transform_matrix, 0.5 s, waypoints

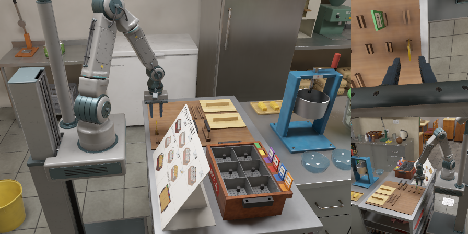R 321 214 125, 0 0 -100, -100 2 0, 34. Base. Camera 228 -1004 859, 13 84 -52, 99 -15 1
matrix: -0.023 -1.000 0.000 0.321 -1.000 0.023 0.001 0.214 -0.002 0.000 -1.000 0.125; gripper: 0.034
base: 0.000 0.000 0.000

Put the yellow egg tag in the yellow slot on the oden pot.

matrix: -0.014 -1.000 -0.001 0.322 -1.000 0.014 0.004 0.215 -0.004 0.001 -1.000 0.069
